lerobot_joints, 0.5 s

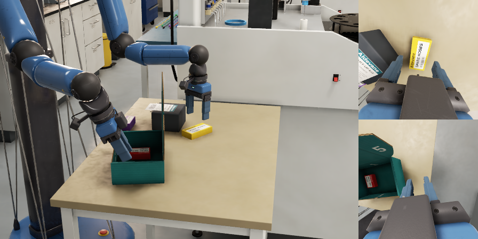R joints 3 33 60 23 -84 -50, 666 -157 159, 17 39 -91, 74 -66 -14, 29. L joints 20 8 88 0 -96 67, 460 350 82, -1 -1 -100, 100 -6 -1, 74. Torso joints 803. Base. Camera 1661 -925 746, -66 65 -37, 70 71 -1
{"right_j1.pos": 2.9, "right_j2.pos": 32.8, "right_j3.pos": 60.3, "right_j4.pos": 23.4, "right_j5.pos": -83.9, "right_j6.pos": -49.9, "right_grip.pos": 30, "left_j1.pos": 19.6, "left_j2.pos": 7.5, "left_j3.pos": 88.1, "left_j4.pos": 0.2, "left_j5.pos": -96.0, "left_j6.pos": 66.8, "left_grip.pos": 79, "t1.pos": 802.6, "forward.pos": 0.0, "left.pos": 0.0, "turn_left.pos": 0.0}

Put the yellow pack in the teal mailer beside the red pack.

{"right_j1.pos": 2.9, "right_j2.pos": 32.9, "right_j3.pos": 60.1, "right_j4.pos": 23.4, "right_j5.pos": -83.8, "right_j6.pos": -49.9, "right_grip.pos": 30, "left_j1.pos": 19.1, "left_j2.pos": 7.3, "left_j3.pos": 83.7, "left_j4.pos": 0.1, "left_j5.pos": -91.0, "left_j6.pos": 67.5, "left_grip.pos": 80, "t1.pos": 802.6, "forward.pos": -0.1, "left.pos": 0.0, "turn_left.pos": 0.0}
